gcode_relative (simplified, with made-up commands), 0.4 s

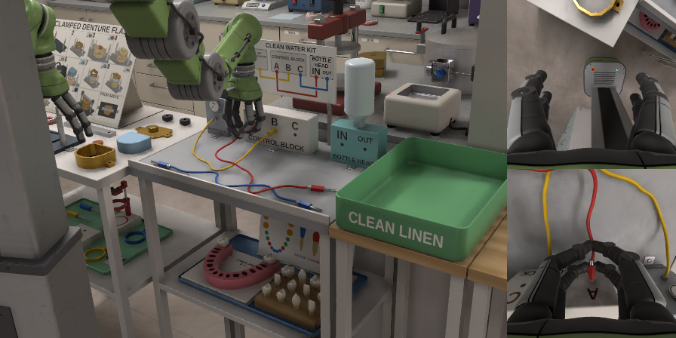R 623 -221 903, -2 5 -100, 40 92 4, 0, tips 19 -3 145, 18 6 146, -18 10 146, -18 -11 145. L 360 148 987, 0 0 -100, 0 -100 0, 126, tips 18 74 147, 18 -74 147, -18 -74 147, -18 74 147. Base. Camera -804 -604 1459, 88 22 -41, 22 -97 -5

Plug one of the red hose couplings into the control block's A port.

T1 G91 G1 X0.7 Y-0.3 Z2.2 A0.7 B1.2 C-0.5 S0.0
T1 M100 (index) 0.0 0.1 1.6
